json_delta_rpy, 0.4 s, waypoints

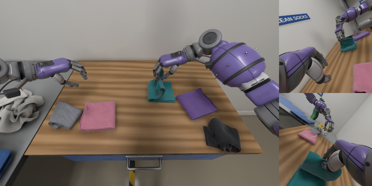R 561 -97 908, 2 27 -96, 3 96 27, 3, tips 17 42 123, 22 60 126, 4 59 126, -12 51 122. L 514 247 937, 27 -32 -91, -59 69 -42, 30, tips 15 -24 124, 21 -69 125, 4 -70 125, -12 -70 122. Base. Head 0 50. Camera 179 0 1254, 64 0 -77, 0 -100 0

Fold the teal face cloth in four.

{"right": {"position": {"x": 0.9, "y": 31.1, "z": 14.8}, "rotation": {"roll": -0.5, "pitch": 0.0, "yaw": 0.0}, "grip": 0.00, "thumb": {"thumb_x": 1.8, "thumb_y": 22.3, "thumb_z": -10.3}, "index": {"index_x": -1.9, "index_y": -19.7, "index_z": -8.1}, "middle": {"middle_x": 0.5, "middle_y": -10.5, "middle_z": -5.2}, "ring": {"ring_x": 0.0, "ring_y": 0.5, "ring_z": -0.2}}, "left": {"position": {"x": -0.1, "y": 0.1, "z": 0.1}, "rotation": {"roll": 0.0, "pitch": 0.0, "yaw": 0.1}, "thumb": {"thumb_x": -0.1, "thumb_y": -0.1, "thumb_z": 0.0}, "index": {"index_x": 0.0, "index_y": -0.7, "index_z": 0.3}, "middle": {"middle_x": -0.2, "middle_y": -0.5, "middle_z": -0.3}, "ring": {"ring_x": 0.0, "ring_y": 0.4, "ring_z": -0.6}}, "head": {"pan": -0.1, "tilt": -0.2}}
